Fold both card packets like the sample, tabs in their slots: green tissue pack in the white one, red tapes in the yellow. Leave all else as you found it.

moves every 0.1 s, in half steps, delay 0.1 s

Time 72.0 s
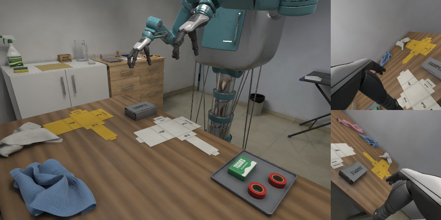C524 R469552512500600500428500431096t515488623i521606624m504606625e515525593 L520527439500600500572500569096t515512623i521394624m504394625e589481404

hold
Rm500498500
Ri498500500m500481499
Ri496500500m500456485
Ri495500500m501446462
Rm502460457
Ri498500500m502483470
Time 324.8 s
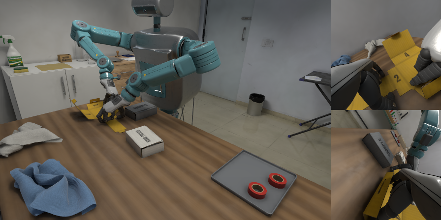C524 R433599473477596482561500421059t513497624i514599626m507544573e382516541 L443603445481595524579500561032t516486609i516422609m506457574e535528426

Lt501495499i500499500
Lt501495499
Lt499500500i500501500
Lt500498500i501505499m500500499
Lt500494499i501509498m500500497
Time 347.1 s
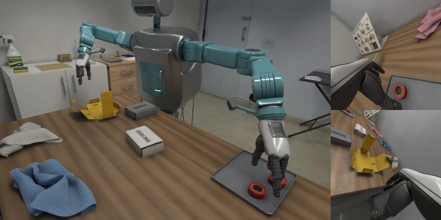C524 R393575509500600500488500401056t515498624i515595626m507544574e374516602 L565585347500600500495500600066t515506624i515396624m506456574e582533442

hold
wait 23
Lt500498501i500502501
L499502502t500489501i500513502
L499506502t500484501i500518502
L499508502t500487501
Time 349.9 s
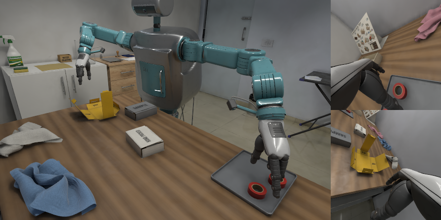C524 R393575509500600500488500401056t515498624i515595626m507544574e374516602 L565585347500600500495500600067t515509624i515399625m506456574e582533442

L497508501i500509500
L499508502500498500500i500504500
L499508502t500499498i500503500
L499506502t500497499i500499500
L500506500t500499500i500505500m500500499
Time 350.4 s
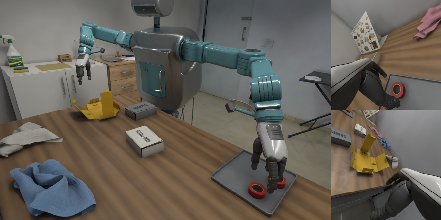C524 R393575509500600500488500401056t515498624i515595626m507544574e374516602 L565587348500600500494500600045t515495625i515415626m506456574e582533442

L500508500i500501500m500501500
L499508502t499500500m500500501
L499506502t500492500i500505500m500500499
L499506502t500500499i500499500m500499500
L499508502t500501500i500499500
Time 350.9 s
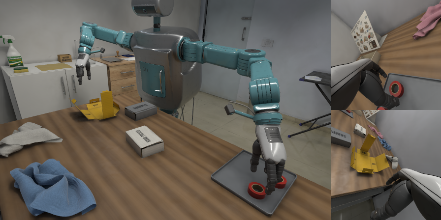C524 R393575509500600500488500401056t515498624i515595626m507544574e374516602 L564589348500600500494500600040t515492625i515418626m506457574e582533442

L499508502t500500499i500497500m500500501
L499506502t500498500
L499506502
L500508500
L500510500
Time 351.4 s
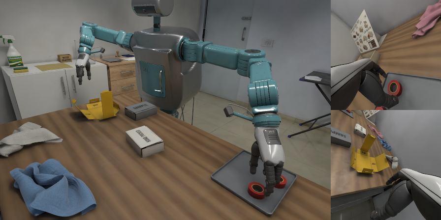C524 R393575509500600500488500401056t515498624i515595626m507544574e374516602 L564591349500600500494500600039t515491624i515417626m506456575e582533442

L497516501
L497522501
L500528500
L500526500
L500516500
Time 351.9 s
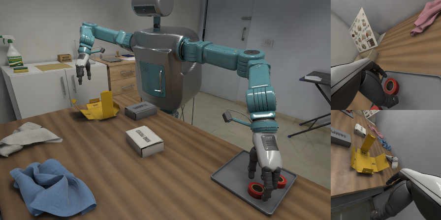C524 R393575509500600500488500401056t515498624i515595626m507544574e374516602 L564596349500600500494500600039t515490624i515417626m506456575e582534442

hold
hold
Lt500498500i500502500
Lt500492500i500507500
Lt500489500i500511500
Lt500498500i500502500m500500499
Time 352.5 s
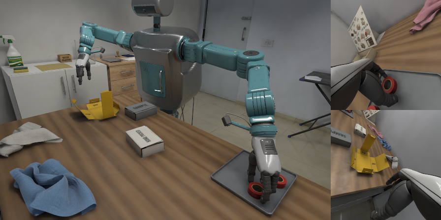C524 R393575509500600500488500401056t515498624i515595626m507544574e374516602 L564598349500600500494500600032t515486624i515421626m506456575e581535442

Lt500492499i500507499m500500498
Lt500498500i500503500m500501500
Lt500497500m500500501
Lt500497500i500505499m500500501
Lt501490498i501511497m500500497
Lt501486498i501514497
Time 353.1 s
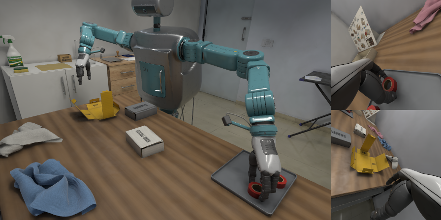C524 R393575509500600500488500401056t515498624i515595626m507544574e374516602 L564598349500600500494500600025t515481624i515426626m506457574e582535442

Lm500500497
Lt501485497i502514497m500500497
Lt501487497m500500497
Lt500488498i501512498m500500497
Lt500490498m500500497
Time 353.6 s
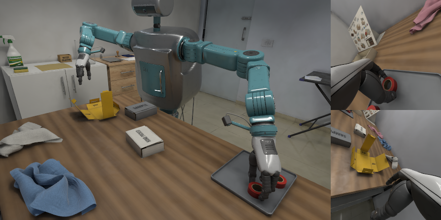C524 R393575509500600500488500401056t515498624i515595626m507544574e374516602 L564598349500600500494500600023t515480624i516428625m506457569e582535442

Li501511498m500500497
L500480500t501491498m500500497
L500444500i501509499m500500497
L500416500499500502500m500499498
L500408500i501510498
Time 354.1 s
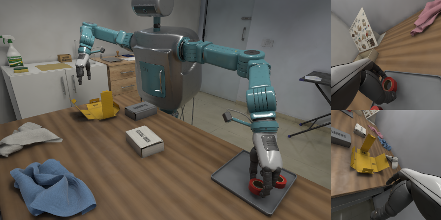C524 R393575509500600500488500401056t515498624i515595626m507544574e374516602 L564593349500600500494500600024t515480624i515428625m506457564e582534442

L500410500t500491499m500499499
L500410500t500492499i501509498m500499499
L490414509500502500500
L471422525500508500500
L449442542501514498500t500490499
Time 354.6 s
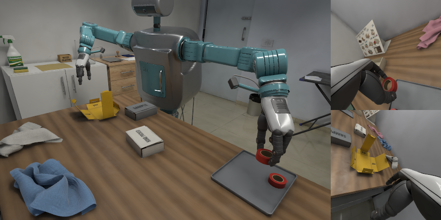C524 R393575509500600500488500401056t515498624i515595626m507544574e374516602 L563569349499600499494501600025t515481624i515428625m506455563e583530443

L431468557501520498500
L419488565502524501500t500489498i501510498
L415498570502526501500t500490498
L415500570502526501500i501509499
L415502570502526501500t501491499
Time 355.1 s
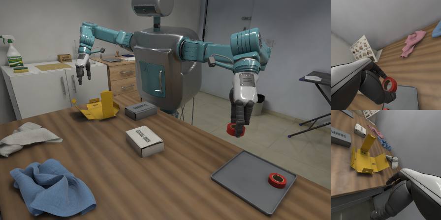C524 R393575509500600500488500401056t515498624i515595626m507544574e374516602 L546560364500600499513501599024t515480624i515428625m506455562e588530447

L415502570502526501500
L415502570502526501500t501492499
L413500569501526503500t500493499i501507498
L413500569501526503500t500495499i501506499m500500501
L415500570502524501500i501505499m500501502
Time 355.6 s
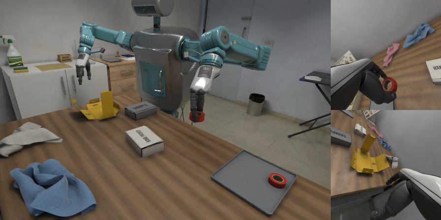C524 R393575509500600500488500401056t515498624i515595626m507544574e374516602 L523560382500600499535501594025t515481624i515428626m506455562e589530448

L417500570502524501500t500493499i501507499
L415500570500526500500t501490498i501509498
L415500570500526500500t501489498i501511498m500499499
L415500568502526501500
L417500568502524501500t501489498i501511498e459486469
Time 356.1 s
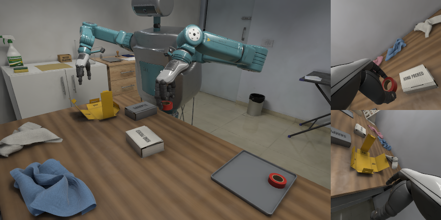C524 R393575509500600500488500401056t515498624i515595626m507544574e374516602 L500560401500600499556501583024t515480624i515428625m506456564e582530442

L415500570500524500500e452480468
L415498570499526502500
L415500570502526501500
R500500500 L417500568502524501500
L417500568500524500500
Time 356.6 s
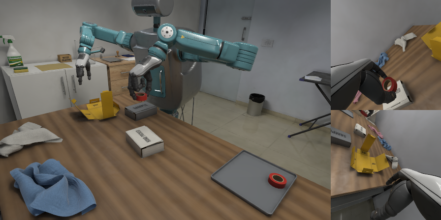C524 R393575509500600500488500401056t515498624i515595626m507544574e374516602 L478560419500600500573500568024t515480624i515428625m506455563e568527433

L415500570500526500500e418488474
L415500570500526500500
L415498570499526502500
L417500570501524503500
L417500568502524501500
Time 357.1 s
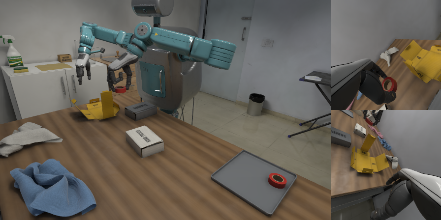C524 R393575509500600500488500401056t515498624i515595626m507544574e374516602 L455560437500600499587500549024t515480624i515428625m506455563e546525427

L415500568500524500500e407488502
L415500570499526502500
L423516564499524502500
L436546554500520500500
L456574536502514501500
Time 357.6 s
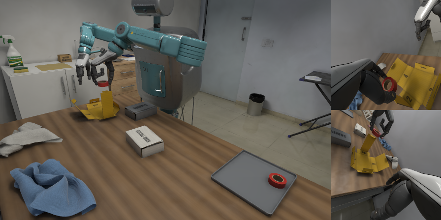C524 R393575509500600500488500401056t515498624i515595626m507544574e374516602 L434561456500600500596500529024t515480624i515428625m506455563e521524428

L478594517
L497582503e498540499
L502542501
L500510500
hold
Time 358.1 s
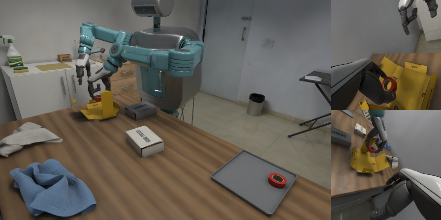C524 R393575509500600500488500401056t515498624i515595626m507544574e374516602 L428580460500600500597500523024t515480624i515428625m506455563e515533429

L501500498
hold
hold
L500528500
L497558501
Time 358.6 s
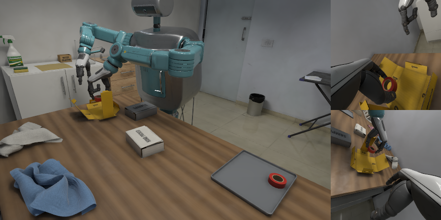C524 R393575509500600500488500401056t515498624i515595626m507544574e374516602 L428580460500600500597500523024t515480624i515428625m506455563e515533429

L497574503
L497570503
L499554502
L500534500t500492499i501508499
L500516500t500497500i500503500
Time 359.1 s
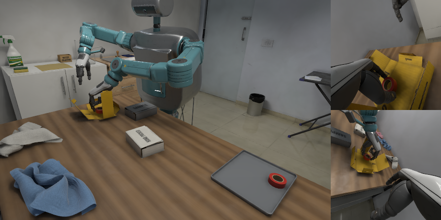C524 R393575509500600500488500401056t515498624i515595626m507544574e374516602 L427596461500600500597500523024t515480624i515428625m506455563e515543430

Lt500501500i500499500
Lt500501500
Lt500502500i500498500
Lt500502500i500498500
Lt500506500i500494500m500501502
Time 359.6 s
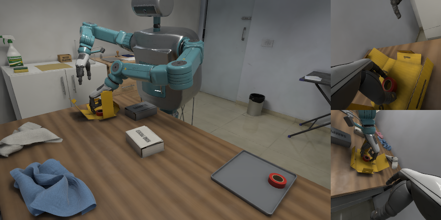C524 R393575509500600500488500401056t515498624i515595626m507544574e374516602 L427598461500600500597500523027t515482624i515426626m506455563e515544430

Li500493500m500501505
Lm500502507
Lm500501507
Lm500500505
Lm500500503
